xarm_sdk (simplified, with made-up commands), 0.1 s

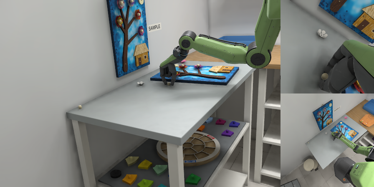R 523 -261 15, 0 0 -100, 94 -34 0, 11, tips 15 28 124, 15 65 126, 6 43 74, -10 40 66. Base. Camera 168 898 379, 38 -87 -32, -92 -37 -10
arm.set_servo_cartesian([523.5, -260.6, 15.3, -179.8, -0.1, 70.1])
arm.set_gripper_position(96)
arm.move_thumb(15.2, 28.3, 124.1)
arm.move_index(15.2, 64.9, 125.6)
arm.move_middle(6.2, 43.3, 73.9)
arm.move_ring(-10.0, 40.2, 65.9)
base.move(0.0, 0.0, 0.0)

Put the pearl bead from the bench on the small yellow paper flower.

arm.set_servo_cartesian([523.4, -260.7, 15.1, -179.8, -0.1, 70.1])
arm.set_gripper_position(47)
arm.move_thumb(15.2, 32.3, 124.1)
arm.move_index(16.2, 58.9, 125.6)
arm.move_middle(6.1, 43.4, 73.9)
arm.move_ring(-10.0, 40.2, 65.8)
